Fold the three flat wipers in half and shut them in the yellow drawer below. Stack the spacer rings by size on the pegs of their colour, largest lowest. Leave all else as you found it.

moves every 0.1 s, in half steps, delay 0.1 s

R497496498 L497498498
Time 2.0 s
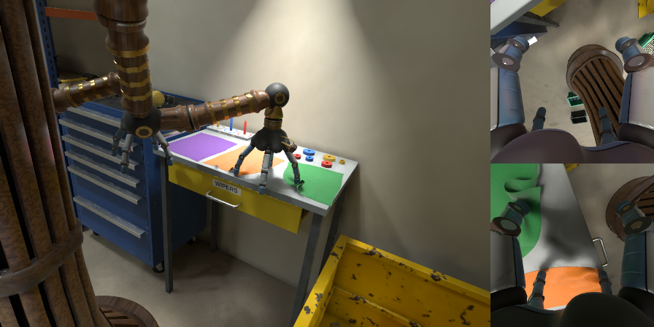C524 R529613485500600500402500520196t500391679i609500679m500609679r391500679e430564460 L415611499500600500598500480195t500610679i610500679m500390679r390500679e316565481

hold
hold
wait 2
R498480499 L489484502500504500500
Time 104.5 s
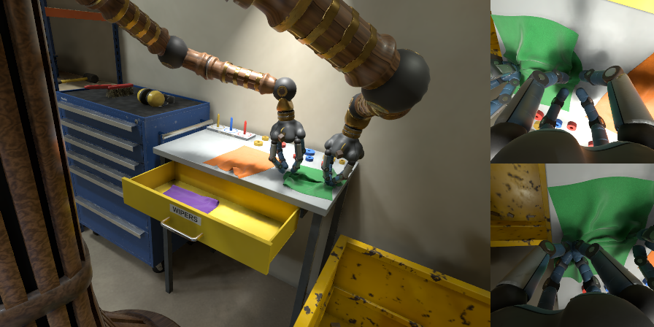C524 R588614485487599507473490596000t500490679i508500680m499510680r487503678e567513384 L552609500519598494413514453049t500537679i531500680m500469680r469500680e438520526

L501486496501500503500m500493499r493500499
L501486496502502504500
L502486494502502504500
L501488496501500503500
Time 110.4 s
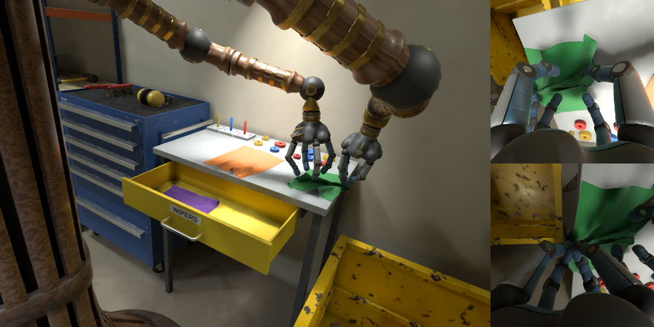C524 R600610479487599507473490596000t500490679i508500680m500510680r488503678e569511381 L568606488513599489401512491071t500545679i546500679m500454679r454500679e458512514

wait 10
L496498499
L496506499
L498514499
L498520499
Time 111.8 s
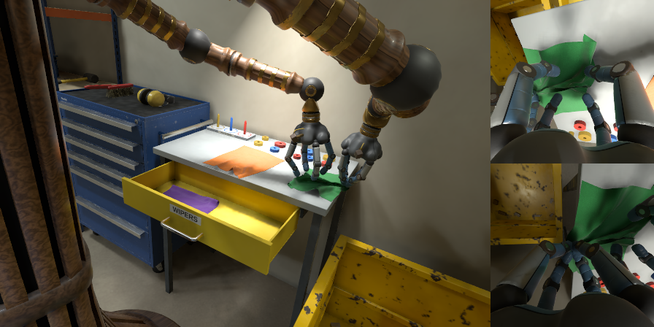C524 R600610479487599507473490596000t500490679i508500680m500510680r488503678e569511381 L568608488513599489401512491071t500545679i546500679m500454679r454500679e458513514

L498520499
L498520499
L498518499
L498514499
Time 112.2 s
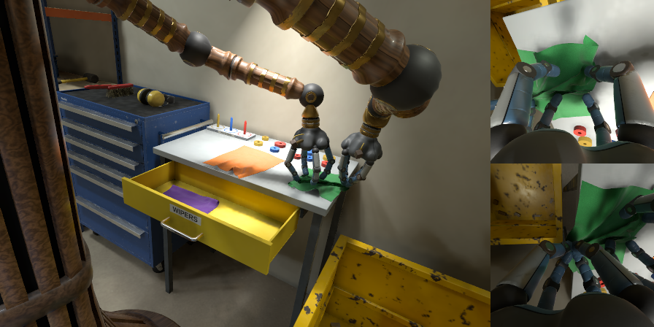C524 R600610479487599507473490596000t500490679i508500680m500510680r488503678e569511381 L569612488513599489401512491071t500545679i546500679m500454679r454500679e459515511

L498508499t500501500
L498506499
L498504499
Lr500501500
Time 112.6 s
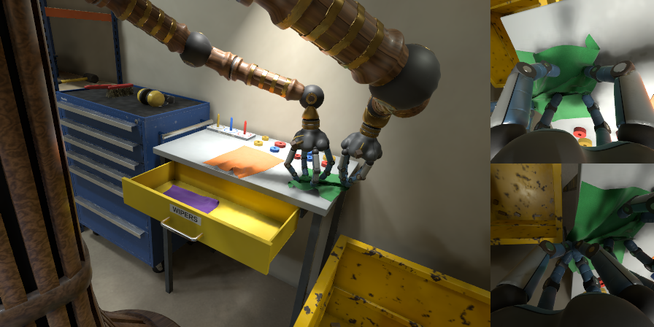C524 R600610479487599507473490596000t500490679i508500680m500510680r488503678e569511381 L569613488512599489401511491071t500545678i546500679m500454679r454500679e460515510

hold
Lt500501501
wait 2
Lt500502501i498500500m500501500
L497504501t500496501i494500500m500505500r505500500
L494504501
L493506503t500501501i494500500m500506500r505500500
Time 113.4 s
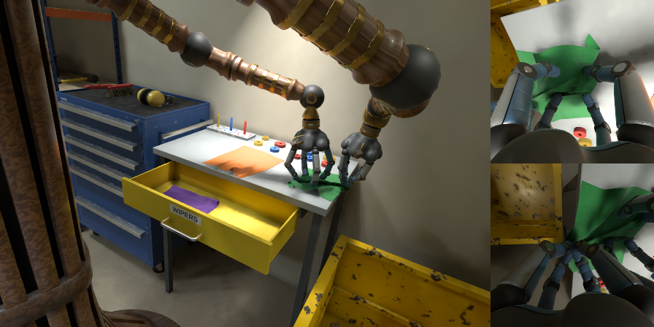C524 R600610479487599507473490596000t500490679i508500680m500510680r488503678e569511381 L569613488512599489401511491070t500545679i544500679m500456679r455500679e460515510

L493506503t500503500i494500500m500506500r505500500
L492506504i494500500m500506500r506500500
L491506503i494500500m500506500
L491506503498500499500i494500500m500506500r506501500
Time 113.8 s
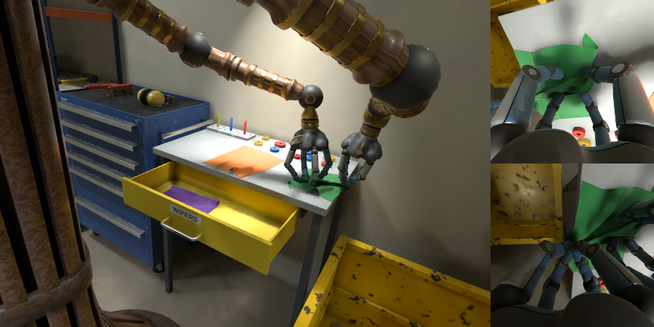C524 R600610479487599507473490596000t500490679i508500680m500510680r488503678e569511381 L568613489513599489401512491059t500542678i536500679m500463679r461499679e459516511

L489508502i494500499m500506499r506502499
L489508502i493500499m500506499r506502499
L489508502i494500500m500505500r506502500
L488508504i495500500m500504500
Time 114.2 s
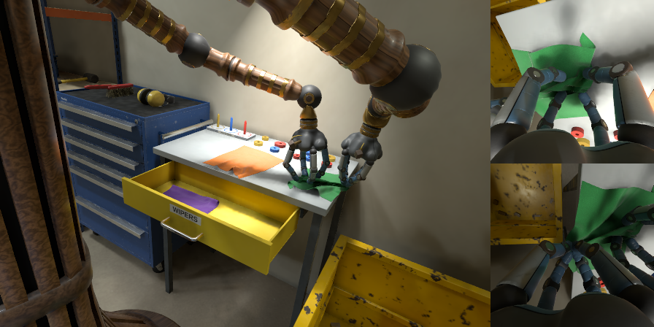C524 R600610479487599507473490596000t500490679i508500680m500510680r488503678e569511381 L567613489513599489401512491051t500540677i529500679m500470679r466498679e458516511

L489510505i495500500m500504500r505502500
L488510504i494500500m500505500r505502500
L488510504i495500500m500505500r505503500
L488510504i494500499m500505500r505503500
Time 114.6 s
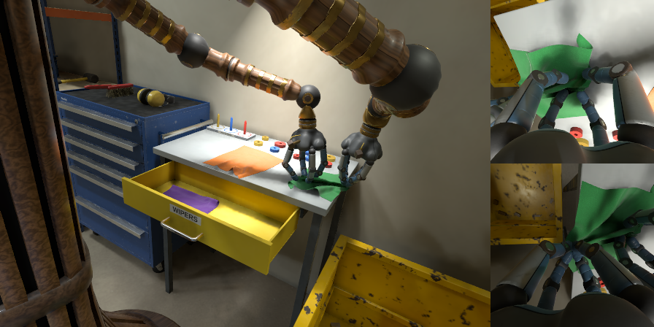C524 R600610479487599507473490596000t500490679i508500680m500510680r488503678e569511381 L566614490513599489401512491045t500539676i523500679m500475679r471497679e457516512

L488510504i494500499m500505500r505503500
L488510504i495500500m500505500r505503500
Li495500500m500506500r505503500
Li495500500m500506500r505503500
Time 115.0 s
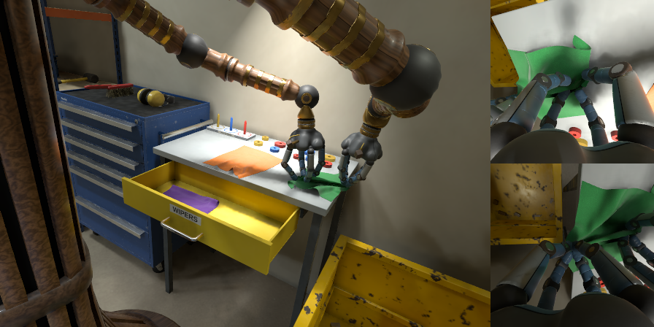C524 R600610479487599507473490596000t500490679i508500680m500510680r488503678e569511381 L566614490513599489401512491038t500538676i516500679m500480679r477497679e456517513

Li494500500m500506499r505503500
Li494500500m500507499r505503500
Li493500499m500507499r506503500
L493510500i491499501m500508499r501503500
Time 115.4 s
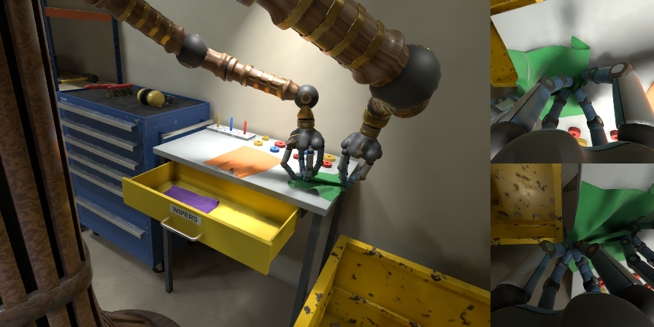C524 R600610479487599507473490596000t500490679i508500680m500510680r488503678e569511381 L565614491513599489401512490034t500538676i512501680m500484680r480497679e456517513

Lt500504502i491499499m500506497r503502498
Lt500493499i480498486m500520488r518502490
Lt500484494i467498473m500533477r531501481
Lt500479491i461498465m501540470r538501474
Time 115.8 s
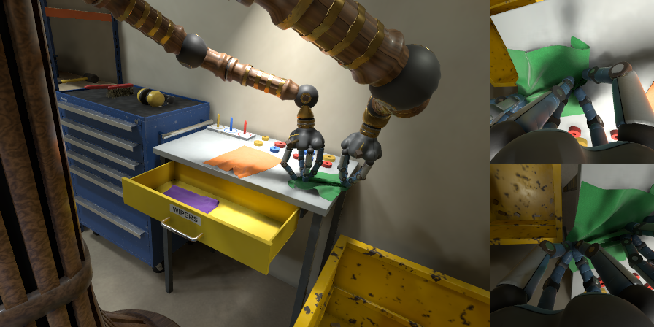C524 R600610479487599507473490596000t500490679i508500680m500510680r488503678e569511381 L565614491513598489401512491032t500538677i509502683m499486681r481499679e456517513

L492508502t500484493i460495469
L490506501i458493471m500536473r535498475
Li457492472
Lt500494497i456493472m501536473r536498475
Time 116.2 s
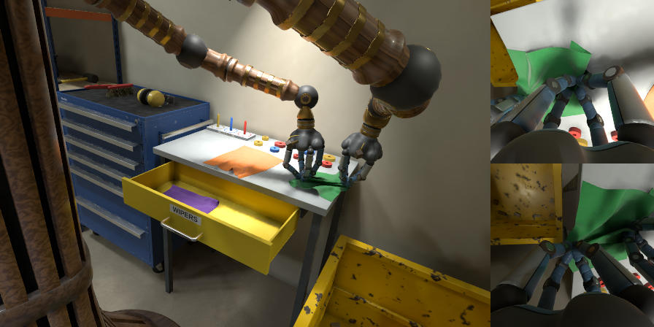C524 R600610479487599507473490596000t500490679i508500680m500510680r488503678e569511381 L566614491514598488401513491010t500522671i508507680m499492678r485502678e455517513

Lt500494498i456492471m502536473r538497474
Li457492469m502536472r539497473
L491510503t500494497i457491468m503538473
L491508503m503540474r541497471
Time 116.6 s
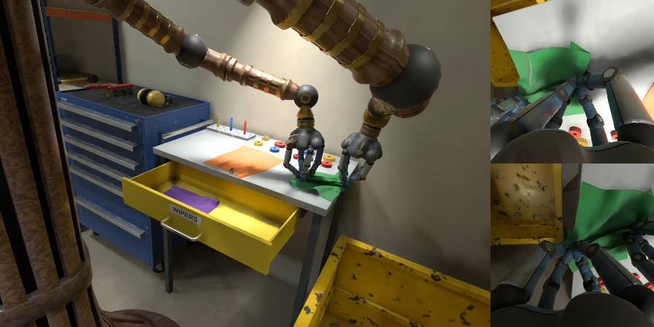C524 R600610479487599507473490596000t500490679i508500680m500510680r488503678e569511381 L566613490514598488401513491007t500520671i505509681m497493679r484503680e455517513

Li456491468m503541474
Lt500493496
Lm502539472
Lm502539471
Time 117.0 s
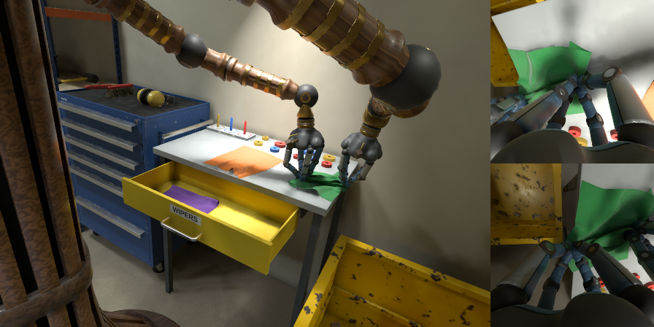C524 R600610479487599507473490596000t500490679i508500680m500510680r488503678e569511381 L565613491514598489401513491005t500522672i507512682m498497681r486505680e455517514

L493510500r538495472
hold
Lt500491496
R497494501 L492504502
R494490501 L490498501
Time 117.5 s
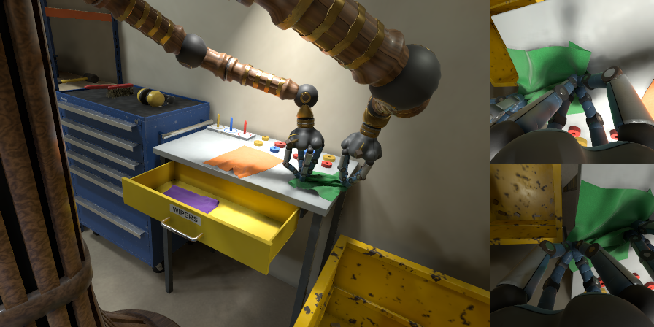C524 R600610479487599507473490596000t500490679i508500680m500510680r488503678e569511381 L565613491513598489401512491005t500522672i507512682m498497681r487505679e455517514

R493484500 L490490501m502540470
R491482499e505488503 L489482502
R489480498 L491476503500496500500
R489480498 L491476503500492500500t500496498i463488476m501532479r529495480
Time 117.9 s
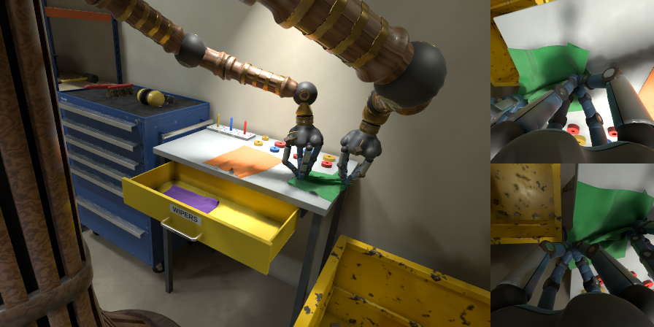C524 R599607479487599507473490596000t500490679i508500680m500510680r488503678e570509380 L564611492513599489401512490005t500522672i507512682m499497681r488505679e454517515

R489480498 L489476502502490501500t500501501i472488484m501523486r521495487
R489482498 L488478504502490501500t500503502i475488486m501520488r519495489
R490482501 L489478505500490500500
R490482501 L489478505499490502500
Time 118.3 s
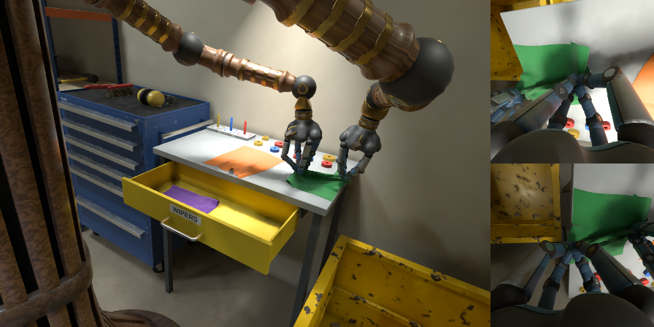C524 R597603479487599507473490596000t500490679i508500680m500510680r488503678e571508378 L562606492514599491402512483008t500524674i508512682m499496681r488505679e452516518

R490480501 L489478505501490503500
R488480500 L489478505502490501500e503486507
R489482498 L491478503500490500500
R491482499500498500500 L491478503500492500500
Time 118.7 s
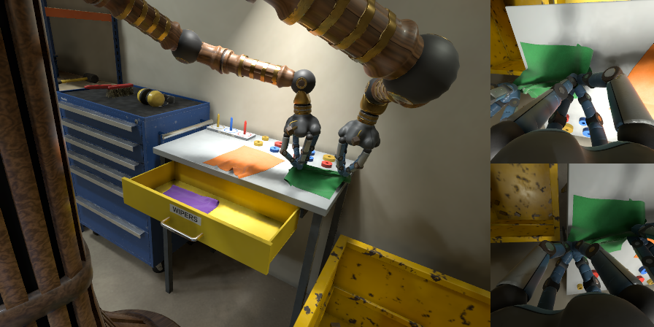C524 R595599479487599507473490596000t500490679i508500680m500510680r488503678e572506377 L561601494514599492404511476009t500525674i508512682m499496681r488505679e450514521

R491486499 L492484502500494500500
R494490498 L493488503500496500500
R496494499 L494494501
hold
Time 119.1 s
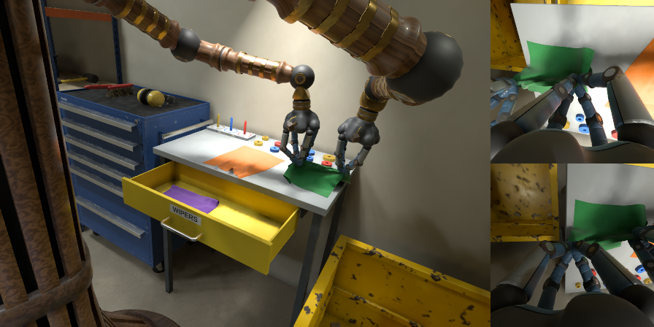C524 R594597479487599507472489595000t500490679i508500680m500510680r488503678e572505376 L560598494514599493405511471009t500525674i508512682m499496681r488505679e449513523

L496498499
hold
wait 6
L497498501500498500500
hold
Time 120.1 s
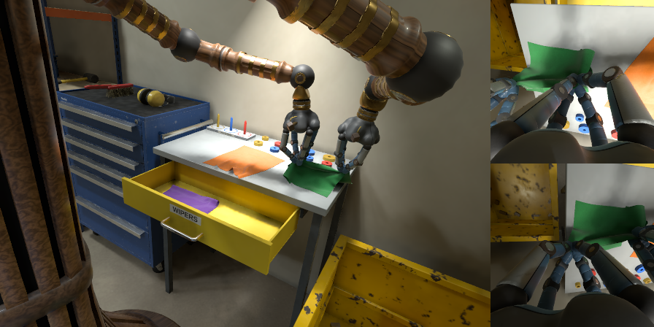C524 R594597479487599507472489595000t500490679i508500680m500510680r488503678e572505376 L560598494514599493405511472009t500525674i508512682m499496681r488505679e449513523

hold
L496498499
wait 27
R497490498 L497490501
R495482497 L496482502
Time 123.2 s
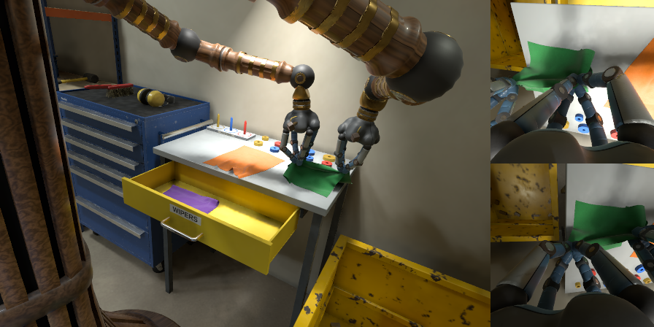C524 R594597479487599507472489595000t500490679i508500680m500510680r488503678e572505376 L560598494514599493405511471009t500525674i508512682m499496681r488505679e449513523

R493474496 L494474501
R491468496 L494468501
R491464496e507480500 L494464501
R491464496 L494464501t500499500
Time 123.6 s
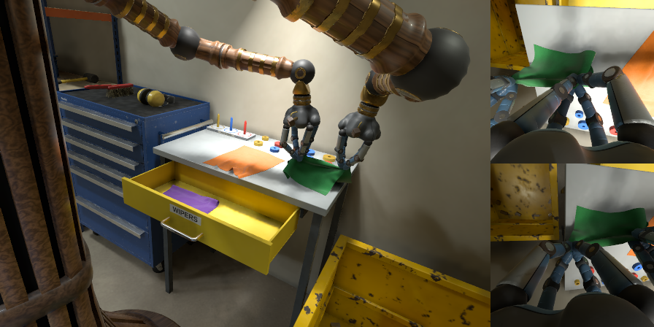C524 R593592478487599507472489595000t500490679i508500680m500510680r488503678e573504374 L560594495514599493405511471009t500525674i508512682m499496681r488505679e448511524

R490466493502502501500 L493466500502502501500
R484470492503504499500 L488468500e502482508
R481472490504504498500 L485470497504502498500m501521488r520495489e497482512
R479472488507506497500 L482470498507504497500
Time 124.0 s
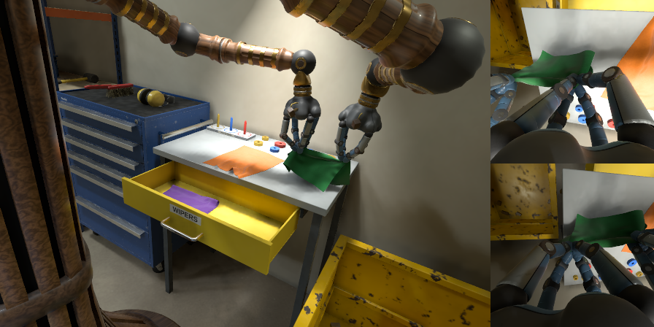C524 R591585477487599509473488596000t500490679i508500680m500510680r488503678e575501370 L558586495514599494405511472009t500525675i508512682m499496681r488505679e448508526

R477474487507508497500 L480468494507506497500
R478476486507508497500 L481470492505506496500
R481480490506506499500 L483478496504504498500
R486484493504504498500 L487484498503502499500
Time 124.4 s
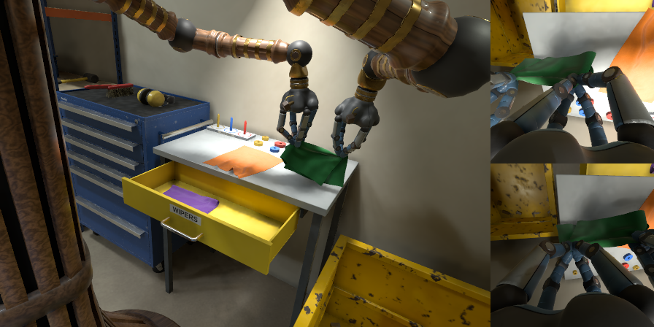C524 R587580474491599514478484596000t500490679i508500680m500510680r488503678e575501361 L555580494517599498404515476009t500525675i508513682m500496681r489505680e445506530

R491492496
L496496499
hold
hold
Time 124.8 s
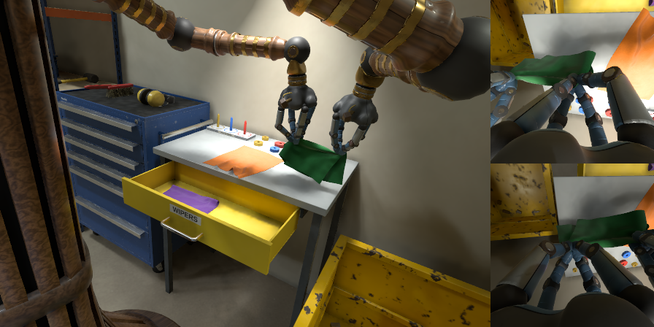C524 R586578473492598516480483596000t500490679i508500680m500510680r488503678e575501359 L554578493517599499404516477009t500525675i508513682m500496681r489505680e444505531

hold
hold
hold
L497498501501500498500
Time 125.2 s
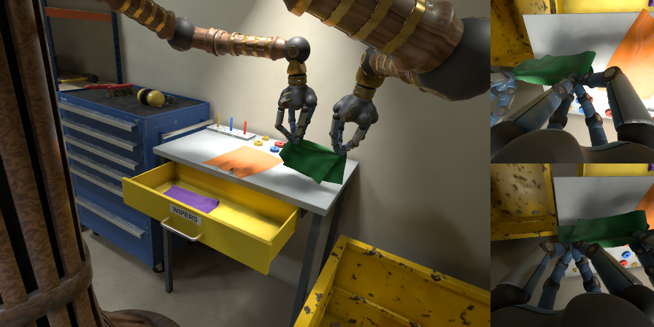C524 R586578473492598516480483596000t500490679i508500680m500510680r488503678e575501359 L554578493517599499404516477009t500525675i508513682m500496681r489505680e444505531

hold
hold
L496498499
R497498501
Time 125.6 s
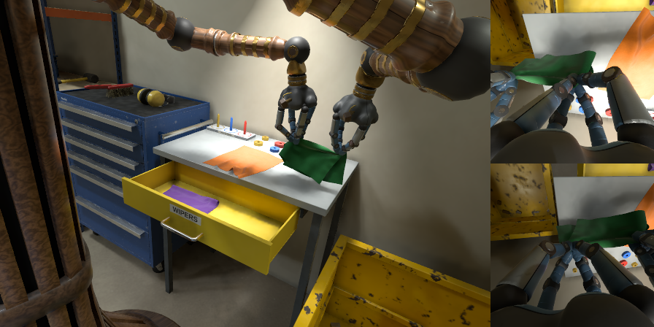C524 R586578473492598516480483596000t500490679i508500680m500510680r488503678e575501359 L554578494517598499404517477009t500525675i508513682m500496681r489505680e444505531

R500498507 L498498506
R502500516 L502500516
R503500524 L505502525
R506502530500500500500 L506502530
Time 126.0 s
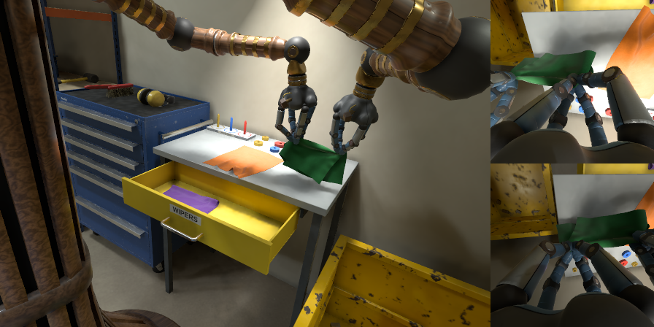C524 R586578475491598516479483596000t500490679i508500680m500510680r488503678e575501361 L554578495517599499404517477009t500525675i508513682m500496681r489505680e444505531

R508502532e500494543 L507502533
R508502532e500492543 L507500533
R508500532 L507500533
R507500533 L507500533501500498500
